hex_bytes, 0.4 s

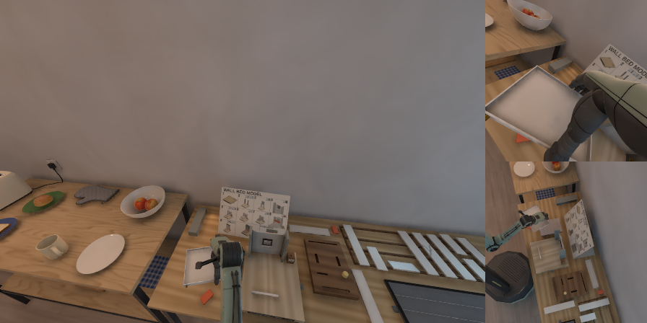R -123 767 361, -16 98 -12, -22 8 97, 115, tips 20 -28 140, 27 137 143, 5 137 143, -16 136 141. Base. Head -30 33. Camera 957, 0 55 84, 100 0 0

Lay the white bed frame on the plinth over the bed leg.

6EA6BB77F7B886EB94000800800800800800800800800800800800800800800800800800
